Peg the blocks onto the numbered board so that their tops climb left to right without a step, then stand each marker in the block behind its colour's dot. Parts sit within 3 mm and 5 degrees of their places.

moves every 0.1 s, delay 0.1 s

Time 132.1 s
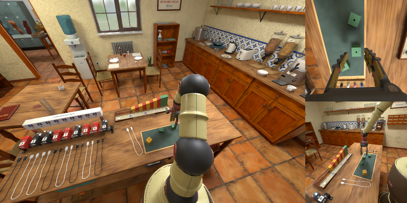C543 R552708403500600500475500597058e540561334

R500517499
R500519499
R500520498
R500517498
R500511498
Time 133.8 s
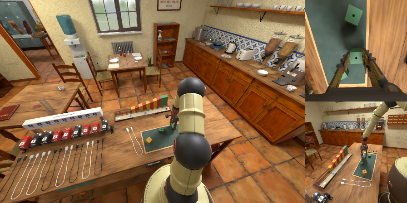C543 R552721403500600500475500597040e541568341

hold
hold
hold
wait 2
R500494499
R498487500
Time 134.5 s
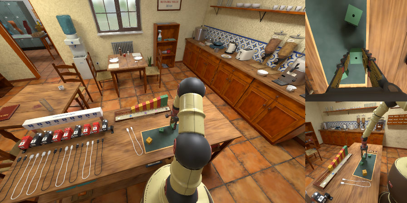C543 R552721403500600500475500597039e542568341

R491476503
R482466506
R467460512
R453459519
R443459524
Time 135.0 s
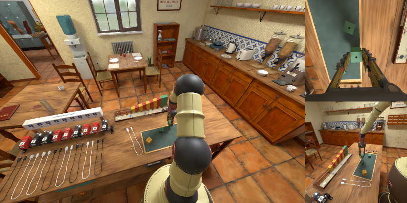C543 R541706408501600500475500597040e536562336

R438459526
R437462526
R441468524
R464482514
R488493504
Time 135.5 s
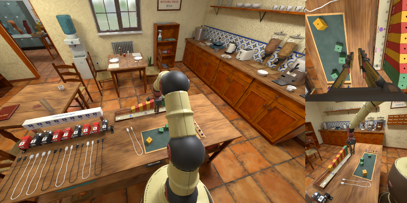C543 R511688421501600500475500597010e523558335

hold
R501498498500500500540
R503500496500500500540
R507502493500501500540
R519510486500503500540
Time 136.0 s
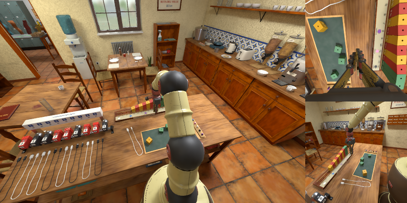C543 R511688421501600500475501597001e521558336

R531518479500504500540
R541526473500505500540
R545530471500505500538
R541530472500505500500
R534526476500504500500
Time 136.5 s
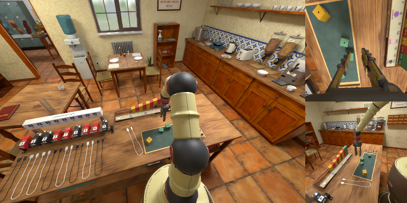C543 R530701409500600499483501598043e529558334

R523517483500503500500
R513509490500502499500
R505503495
hold
R500498499
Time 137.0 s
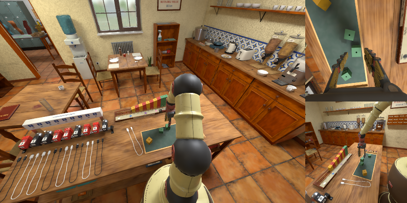C543 R538708403500600499487501599058e534560334

hold
hold
hold
R500504499
R499510499
R499516499
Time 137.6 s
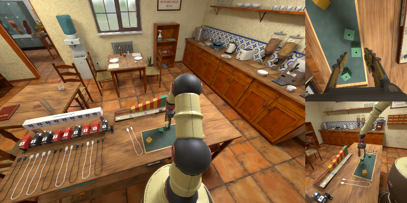C543 R538710403501600499487501599058e534561335

R500519499
R500519499
R500517498
R500511499
R500506498
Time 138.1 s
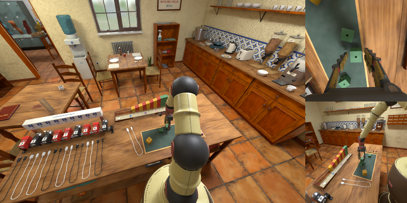C543 R538720403501600499487501599058e534567340

R500501499
hold
hold
R500499498500500500460
R500499498500500500460
R500498499500500500460
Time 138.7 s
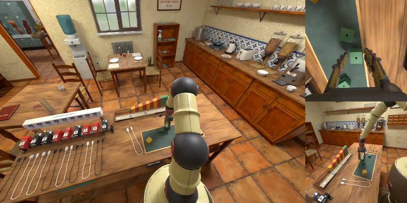C543 R538721403501600499487501599058e534568341

hold
hold
R499499498500500500460
R499498499500500500460
R500498499500500500460
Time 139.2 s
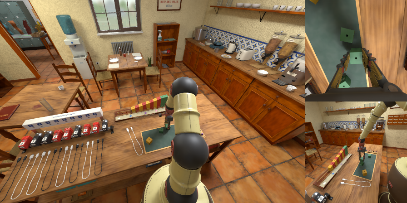C543 R538721403501600499487501599040e534568341

hold
hold
hold
hold
R500492499
R498485499
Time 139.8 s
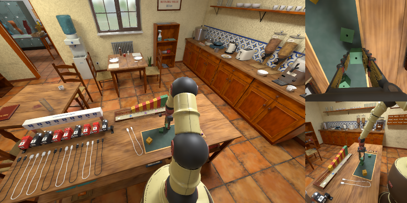C543 R538721403501600499487501599039e534568341

R491471503
R481460507
R466452516500499500500
R453451522500498500500
R443451527500498501500
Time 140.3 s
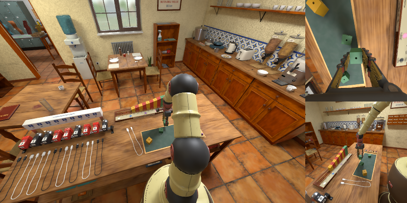C543 R530706407501600499486501599039e530560335

R439452530500498501500
R438455530500498501500
R438461530500498501500
R438471529500497501500
R437480529
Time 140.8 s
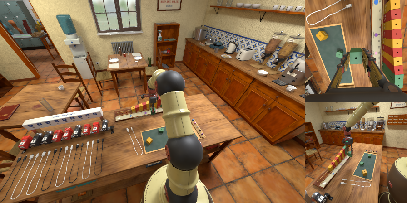C543 R499682423501600499483501598039e517558336

R437489529501498501500
R438496529501498501500
R438502529501498501500
R438508529501498501500
R441519527501498501500
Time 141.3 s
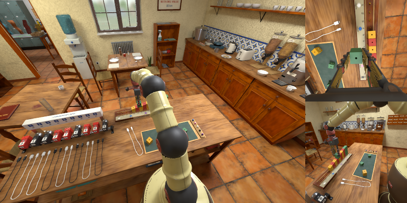C543 R467677439501600499479501598039e501571348

R446528525501498501500
R457536520501498501500
R468540514
R483541507
R493538502
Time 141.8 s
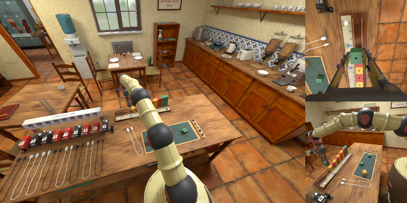C543 R441693452501600499476502597039e486598360

R499533499
R501526499
R501516499
R501508499
R501501499
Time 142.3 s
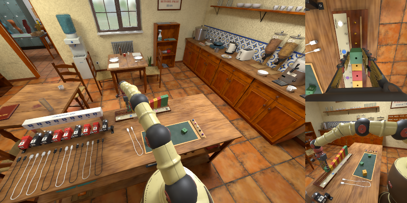C543 R439709453500600499476501597039e484608363

hold
R501498498
hold
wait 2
R501498498
R502498498
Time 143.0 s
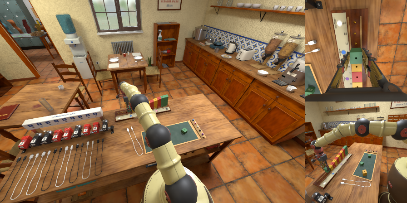C543 R439710453500600500476500597039e484608363

hold
hold
hold
R502499498500499499500
R504501499
R504503499
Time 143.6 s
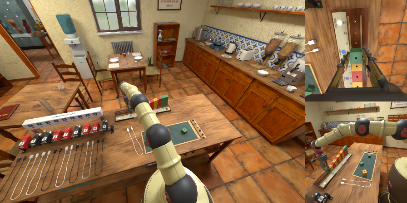C543 R439711453501600500475501597039e484608363

R503505499501500500500
R502504498
R501503498
R500502498
R501504498
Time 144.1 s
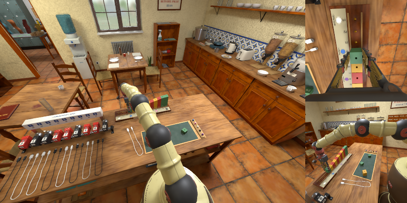C543 R441713453501600500475500597039e484609363

R501504498
R501505498
R501503498
R501501498
R501499498
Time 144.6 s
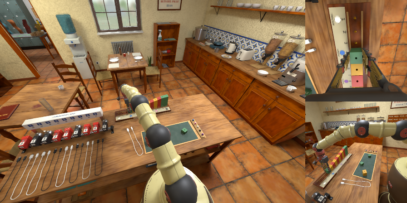C543 R441717453501600500475500597039e484611364

hold
hold
R501499499500500500519
hold
hold
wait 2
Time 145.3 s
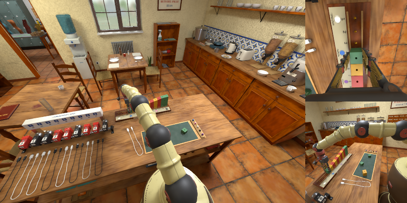C543 R441717453501600500475500597042e484611364

R500497498
hold
hold
R501496498
R501491499
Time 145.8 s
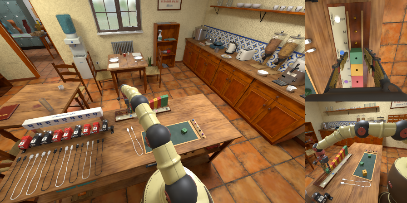C543 R440717453501600500475500597058e484611364

R501482498
R501472497
R504464492500499500500
R510460483500497500500
R518464472500495500500
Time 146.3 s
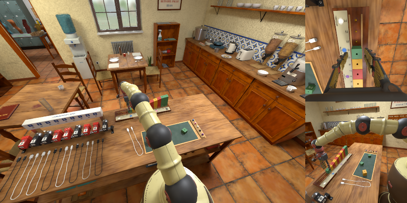C543 R441707452501600500474500597058e485603361

R524470462499493500500
R528477456499492500500
R532483450499491500500
R535488445499489499500
R537493442499489499500
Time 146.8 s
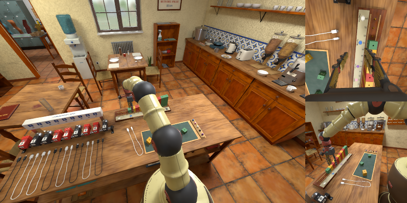C543 R454693432500600501462499592058e494575346

R537498442499489500500
R538502442499489500500
R537506442498489499500
R537513442498490499500
R537520443499490499500
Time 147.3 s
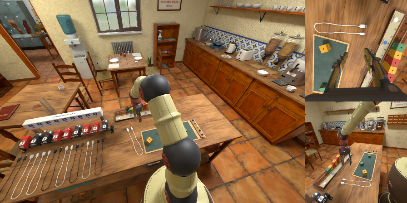C543 R473693402500600501444499583058e505556327

R537525444499489500500
R534526447499490500500
R530523454499492499500
R523518464499493499500
R515511476
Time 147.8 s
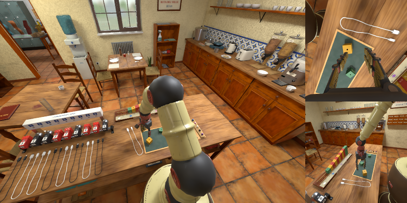C543 R490706374500600501430499571058e513552316

R508505487499498500500
R504501495
hold
hold
hold
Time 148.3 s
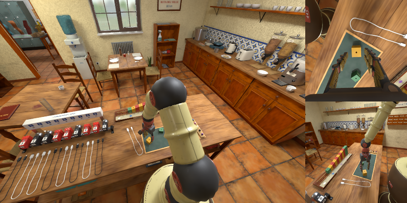C543 R495709367500600500426500568058e514552315

hold
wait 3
R500505500
R500511500
R500517499
R500519500
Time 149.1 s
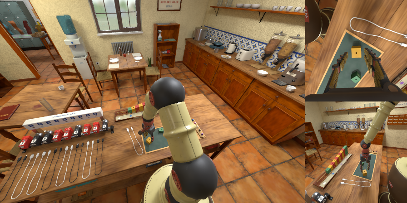C543 R494712367500600499426500568058e513554317

R500520499
R500517499
R501512498
R501506499
R501502499
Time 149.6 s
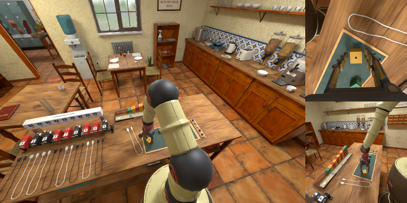C543 R494722367500600499426500568058e511559323

hold
hold
R500499500500500500460
R500499500500500500460
R500498499500500500460
hold
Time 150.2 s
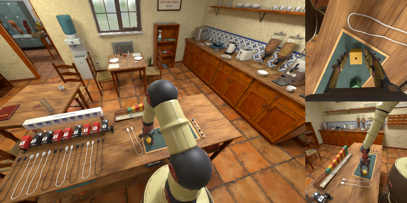C543 R494723367500600499426500568058e510560324

R501498499
R501499499500500500460
R501499499500500500460
R500499500500500500460
hold
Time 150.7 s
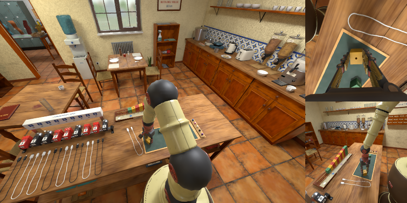C543 R494723367500600499426500568039e511560324

hold
R501499499
hold
hold
R500494499
R499488501
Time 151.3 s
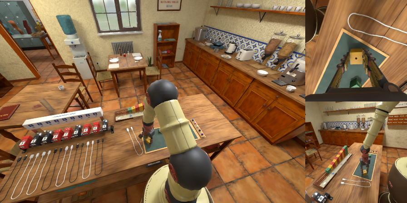C543 R494723367500600499427500568039e511560324

R493477509501502500500
R486469518500504500500
R474463533500506500500
R464463545500508500500
R457465553500510500500
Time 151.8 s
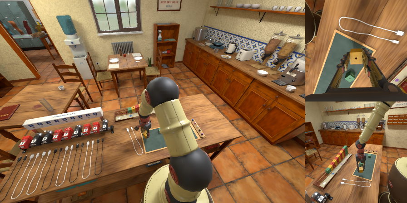C543 R486709378500600500431500573039e510555321

R455469555500511500500
R456475556500511501500
R456482556501511501500
R456489556501511501500
R456495555501511501500
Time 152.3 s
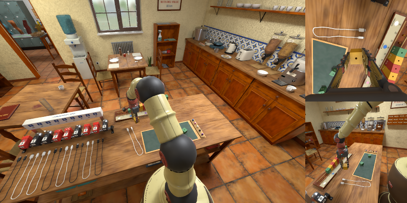C543 R462696408501600499448501585039e500561332

R456498555501511501500
R456500555502511501500
R460502551502510501500
R464505545502509501500
R469511539502508501500
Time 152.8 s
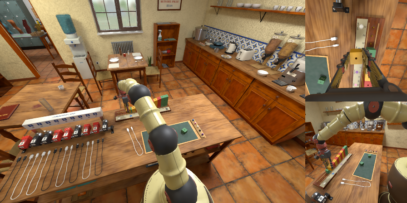C543 R440696437501600499466502594039e487583350

R473517534502507501500
R481523524501505501500
R490525513501503501500
R498523504
R501517499
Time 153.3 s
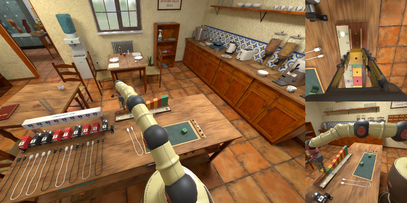C543 R429707450501600499475501597039e480609361

R502512498
R501508498
R501503499
hold
hold
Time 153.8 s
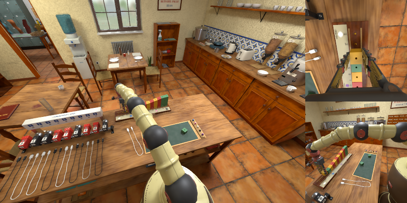C543 R429713450500600500475500597039e479613362

hold
hold
hold
R503500498
R505501498
R505502498
